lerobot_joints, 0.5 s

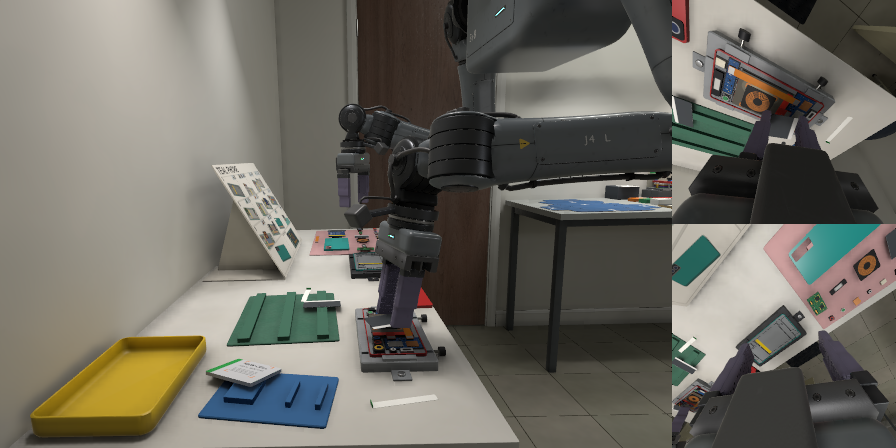R joints -15 7 -6 127 13 -112 25, 329 -250 163, 0 -1 -100, -50 -87 1, 94. L joints -22 16 0 117 -60 -77 -95, 299 252 56, 18 4 -98, -30 95 -2, 37. Torso joints 559. Base. Camera 377 775 273, 0 -99 -17, -100 0 -3
{"right_j1.pos": -14.5, "right_j2.pos": 7.0, "right_j3.pos": -5.7, "right_j4.pos": 126.7, "right_j5.pos": 13.4, "right_j6.pos": -112.2, "right_j7.pos": 24.8, "right_grip.pos": 100, "left_j1.pos": -22.1, "left_j2.pos": 15.9, "left_j3.pos": 0.3, "left_j4.pos": 116.7, "left_j5.pos": -60.5, "left_j6.pos": -77.0, "left_j7.pos": -94.5, "left_grip.pos": 39, "t1.pos": 558.8, "forward.pos": 0.0, "left.pos": 0.0, "turn_left.pos": 0.0}

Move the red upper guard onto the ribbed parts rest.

{"right_j1.pos": -14.5, "right_j2.pos": 6.9, "right_j3.pos": -5.6, "right_j4.pos": 126.6, "right_j5.pos": 13.4, "right_j6.pos": -112.1, "right_j7.pos": 24.8, "right_grip.pos": 100, "left_j1.pos": -11.0, "left_j2.pos": 8.1, "left_j3.pos": -6.5, "left_j4.pos": 107.5, "left_j5.pos": -43.1, "left_j6.pos": -92.9, "left_j7.pos": -73.0, "left_grip.pos": 33, "t1.pos": 559.2, "forward.pos": 0.0, "left.pos": 0.0, "turn_left.pos": 0.0}
